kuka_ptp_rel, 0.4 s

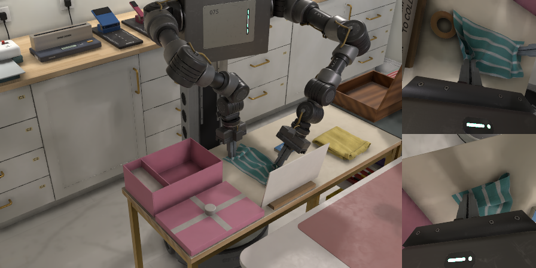R joints 88 8 -126 115 -57 -20 -5, 392 -96 14, 7 2 -100, -31 95 0, 2. L joints 88 16 -125 88 -26 7 -85, 530 27 37, 0 -50 -87, -94 -30 18, 2. Torso joints 771. Base. Camera 1747 -742 1053, -79 30 -54, 37 93 -1

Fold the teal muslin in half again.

R: PTP_REL {A1 -0.35, A2 0.33, A3 -0.33, A4 2.52, A5 -0.54, A6 -1.84, A7 1.87}
R: GRIP(4.7)
L: GRIP(5.0)
